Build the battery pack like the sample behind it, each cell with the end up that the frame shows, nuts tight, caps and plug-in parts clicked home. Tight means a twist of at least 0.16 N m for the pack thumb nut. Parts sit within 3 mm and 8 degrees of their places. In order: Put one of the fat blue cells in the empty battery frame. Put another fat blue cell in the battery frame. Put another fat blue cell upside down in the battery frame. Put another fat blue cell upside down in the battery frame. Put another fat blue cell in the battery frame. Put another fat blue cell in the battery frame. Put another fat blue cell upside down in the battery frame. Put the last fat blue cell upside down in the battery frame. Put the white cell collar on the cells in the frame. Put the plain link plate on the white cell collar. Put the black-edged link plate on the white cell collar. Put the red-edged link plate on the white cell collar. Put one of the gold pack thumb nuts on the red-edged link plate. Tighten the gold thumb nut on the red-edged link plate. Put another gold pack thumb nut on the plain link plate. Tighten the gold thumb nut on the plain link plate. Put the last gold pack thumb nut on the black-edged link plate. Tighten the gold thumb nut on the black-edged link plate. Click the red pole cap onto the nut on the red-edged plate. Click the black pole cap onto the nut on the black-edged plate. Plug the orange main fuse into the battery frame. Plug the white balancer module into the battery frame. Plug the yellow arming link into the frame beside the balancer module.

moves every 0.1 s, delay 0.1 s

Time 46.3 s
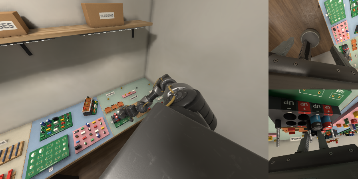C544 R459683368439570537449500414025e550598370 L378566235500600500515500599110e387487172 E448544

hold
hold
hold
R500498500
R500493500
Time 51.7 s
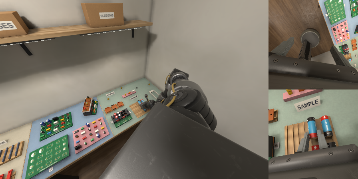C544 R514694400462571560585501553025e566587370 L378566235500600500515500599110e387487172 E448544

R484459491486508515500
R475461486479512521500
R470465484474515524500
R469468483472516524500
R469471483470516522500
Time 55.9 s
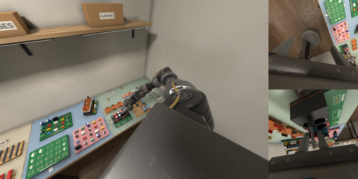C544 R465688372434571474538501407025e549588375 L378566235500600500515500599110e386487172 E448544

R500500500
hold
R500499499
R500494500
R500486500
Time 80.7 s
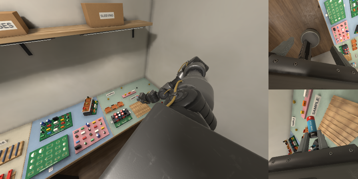C544 R504665391451572549571566474025e582568367 L378566235500600500515500599110e387487172 E448544

R475487481475525522500
R475490481475526521500
R475493481474526520500e489503506
R474495480473526520500
R475497481473526519500
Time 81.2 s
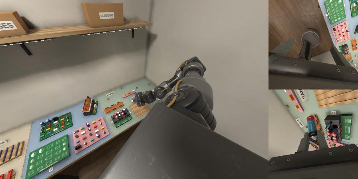C544 R491659381445572541519559422025e579569369 L378566235500600500515500599110e386487172 E448544

R476500480472525518500
R476501481472525517500
R479503483475522515500
R482507486480518512500
R489513492488511508500
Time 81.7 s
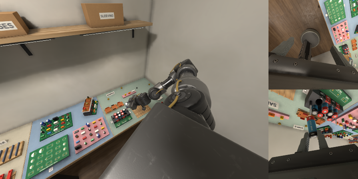C544 R479659372438572533467514407025e573574372 L378566235500600500515500599110e386487172 E448544

R495518496494505504500
R499518499
R501514499
R501508499
hold
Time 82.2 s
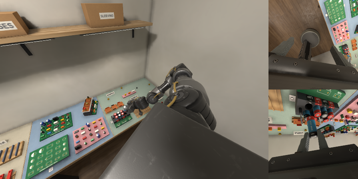C544 R476667369436571531456500410025e568581372 L378566235500600500515500599110e386487172 E448544

hold
hold
R501503500
R501508500501500501500
R500514500e493509500
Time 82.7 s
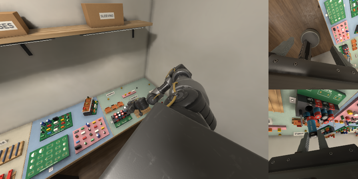C544 R476669369436571531457500410025e568581372 L378566235500600500515500599110e386487172 E448544

R500518499500500501500e491511500
R500517500
R501514499
R500510499
R500510500
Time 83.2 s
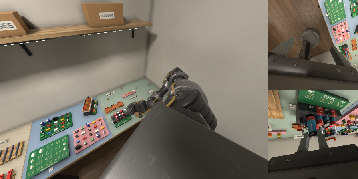C544 R476677369435570531456500410025e565586371 L378566235500600500515500599110e387487172 E448544

R500512500
R500515500
R500515500
R500513500
R500507500
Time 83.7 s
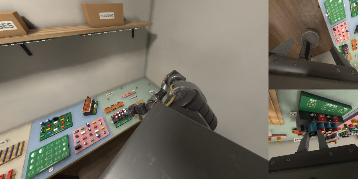C544 R476684369435570531457500410025e562591370 L378566235500600500515500599110e387487172 E448544

R501502500
hold
hold
R500500500500500500510
R500500500500500500504
hold
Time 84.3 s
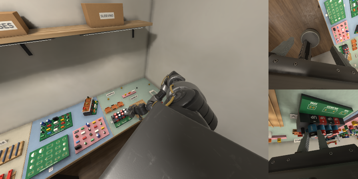C544 R476685369435570531457500410025e562592370 L378566235500600500515500599110e387487172 E448544

hold
hold
hold
R500499500
R500494500
R500486500
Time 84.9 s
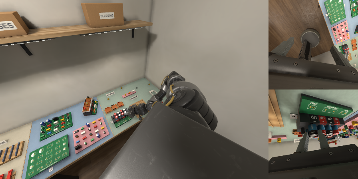C544 R476685369435570531457500410029e562592370 L378566235500600500515500599110e387487172 E448544

R500474500
R503465502499501498540
R517467508496502491540
R531475516492503484540
R541484521489504480540
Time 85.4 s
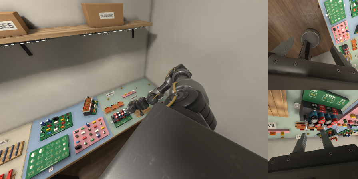C544 R480671372442576530455500411048e568581372 L378566235500600500515500599110e387487172 E448544

R546489524487505477528
R550491525486506475500
R551490525486507475500
R548490524486506476500e491488506
R543491521487506479500e487491507
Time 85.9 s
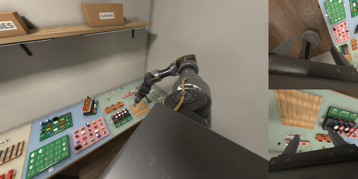C544 R505665384479597513446500416084e573566373 L378566235500600500515500599110e386487172 E448544

R532493515490504484500
R520495508493503489500
R510497504
hold
R501500500500500499500
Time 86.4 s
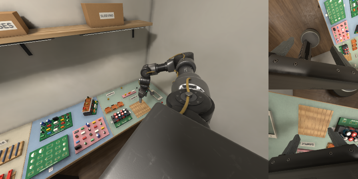C544 R517662389499600500442500418084e569563375 L378566235500600500515500599110e387487172 E448544

hold
hold
B500500494
B500500483
B500500468
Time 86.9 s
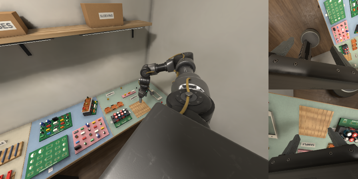C544 R517662390500600500442501418084e568564376 L378566235500600500515500599110e387487171 E448544

R502501500 B500500456
L502499502 B500500445
R502501501 B500500437
R502500500 L501500502 B500500430
B500500426
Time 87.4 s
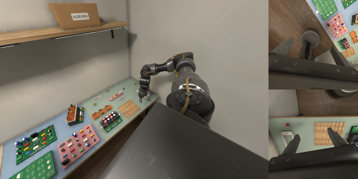C544 R517662389500600500442500418084e565563377 L378566235500600500514500599110e388487169 E448544

B500500423
B500500424
B500500428
B500500434
B500500441
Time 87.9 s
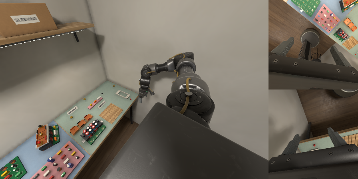C544 R518662389500600500442500418084e565563376 L378566235500600500515500599110e388487169 E448544

R499499499 L499500498 B500500450
B500500463
R498499500 L499500498 B500500476
B500500489
R497499499 L499500498 B505500503
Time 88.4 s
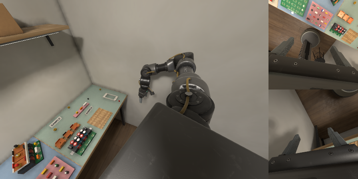C544 R517662389500600500442500418084e568563375 L378566235500600500515500599110e386487171 E448544

R498499499 L499500498 B517500517
B531501531
R495502503 L494503502 B543502543
B553503552
R494501502 B559503556
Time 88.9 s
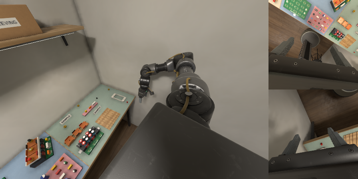C544 R516662390499600501442500418084e572564373 L378565234500600500514500599110e386487172 E448544

L497501499 B562503559
B561503559
R501499498500500500500 B556503555
R501499498 B548502547
B537502536
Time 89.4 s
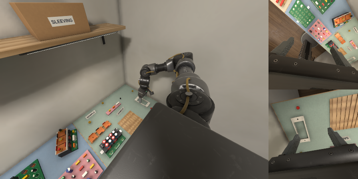C544 R517662389500600500442500418084e573564372 L378566234501600500515500599110e388487171 E448544

B525501524
R505498498 L505497498 B511501510
R507498498 L506497498500500501500
hold
hold
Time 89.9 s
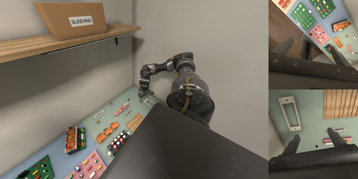C544 R517662389500600500442500418084e568564375 L378566235500600500515500599110e387487172 E448544

hold
hold
hold
hold
hold
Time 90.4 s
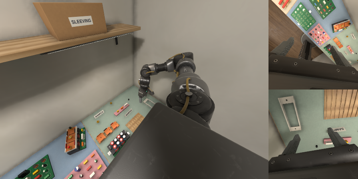C544 R517662389500600500442500418084e569564375 L378566235500600500515500599110e387487172 E448544

hold
hold
R503505503 B500500500
R509511506500501500500
R519521511500503500500
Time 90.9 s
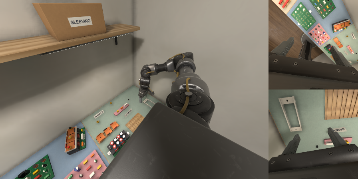C544 R518663390500600500442500419084e569564375 L378566235500600500514500599110e387487172 E448544

R528530515500504500500
R534537519500504500500
R535539520500504500500
R533538520500504500500
R529533518501504500500
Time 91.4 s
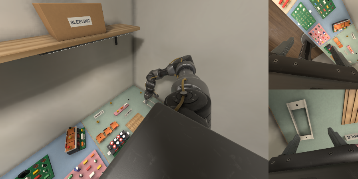C544 R533681399500600499436500423084e570568374 L378566235500600500515500599110e386487172 E448544

R522524513501503500500
R515516508501502500500
R506507504
R502502501
hold
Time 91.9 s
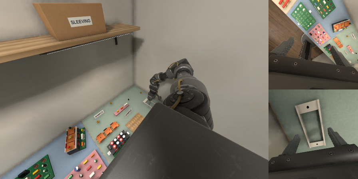C544 R542690404500600500433500425084e568573374 L378566235500600500514500599110e386487172 E448544

hold
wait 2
R500506500
R499514500
R499520500
R499521501
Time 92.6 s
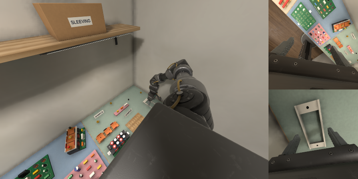C544 R542693404500600500433500426084e567575374 L378566235500600500515500599110e386487172 E448544

R499519501
R500514500
R500507500
hold
hold
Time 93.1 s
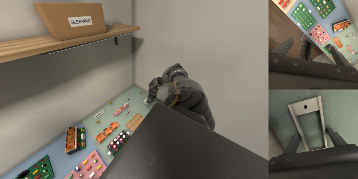C544 R542701404500600500433500426084e563581374 L378566235500600500515500599110e387487172 E448544

R500500499500500500496
R500500500
R500500500500500500496
R500499500500500500496
hold
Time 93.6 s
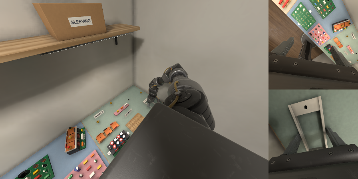C544 R542701404500600500433500426079e563581374 L378566235500600500514500599110e387487172 E448544

R500500500500500500496
hold
R500500500500500500496
hold
R500500500500500500496
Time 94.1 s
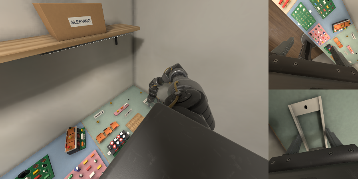C544 R542701404500600500433500426069e563581374 L378566235500600500515500599110e387487172 E448544

hold
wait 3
R500493500
R499485498500499500500e506488502
R493476492500496500500e511480501
R486471483500492500500e512478501
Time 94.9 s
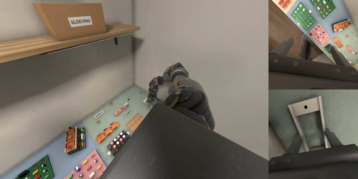C544 R542699404500600500434500425069e564579374 L378566235500600500515500599110e387487172 E448544

R478474471500487500500
R471481462499483500500
R466486458499481500500
R466488458499480500500
R465490458500480500500
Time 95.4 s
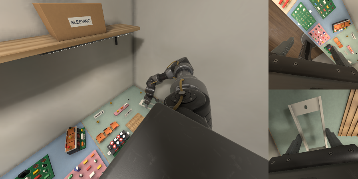C544 R529687389500600500454500411069e568572375 L378566235500600500514500599110e386487172 E448544

R465490458500480500500
R466489457499480500500
R467489458499481500500e474506507
R466490458499481500500e468507508
R466490458500481500500e464508508
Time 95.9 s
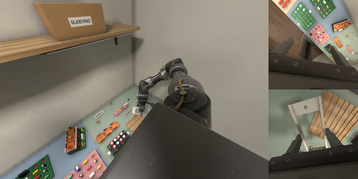C544 R511681367500600500489500401069e559574377 L378566235500600500514500599110e386487172 E448544

R466490458500480500500e457510506
R466490458500480500500e452511504
R466489457499480500500e446509502
R466489457499481500500
R466489458500481500500
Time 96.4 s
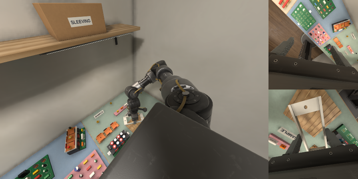C544 R493676345500600500525500403069e535579380 L378566235500600500514500599110e386487172 E448544

R466490458500480500500e430501490
R466493458500480500500e425496484
R466496457500480500500e424493478
R469501460500482500500e436498475
R472505465500484500500e449504474
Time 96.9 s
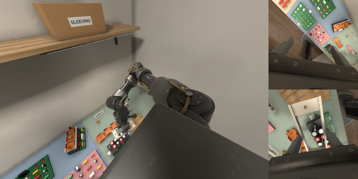C544 R475672323500600500558500418069e499579374 L378566235500600500514500599110e387487172 E448544

R480506475499488500500
R488504484499492500500
R495502493
hold
hold
